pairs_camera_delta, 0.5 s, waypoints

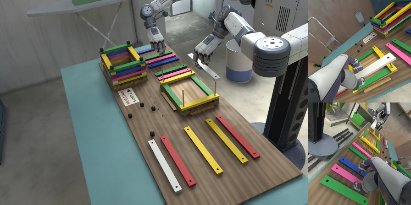R 32 -284 1450, 10 77 63, 38 55 -74, 29, tips 15 25 124, 23 69 125, 6 69 125, -10 41 66, -21 39 60. L 213 -165 1130, 9 75 65, 92 -32 24, 19, tips 15 -31 124, 23 -64 125, 7 -65 125, -10 -42 56, -22 -42 51. Base. Camera 756, -10 -77 -63

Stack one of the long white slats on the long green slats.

R: position x=+0 y=+0 z=+0 grip=+1 thumb thumb_x=+0 thumb_y=+0 thumb_z=-1 index index_x=+0 index_y=+0 index_z=+0 middle middle_x=+0 middle_y=+0 middle_z=+0 ring ring_x=+0 ring_y=+0 ring_z=+0 little little_x=+0 little_y=+0 little_z=+0 | L: position x=+7 y=+52 z=+43 rotation rx=-0.1 ry=+0.0 rz=+0.0 grip=-15 thumb thumb_x=+2 thumb_y=-18 thumb_z=-6 index index_x=-1 index_y=+10 index_z=-3 middle middle_x=+0 middle_y=+8 middle_z=-3 ring ring_x=-1 ring_y=+0 ring_z=+1 little little_x=+0 little_y=+0 little_z=+0 | base forward=+0 left=+0 turn_left=+0.0
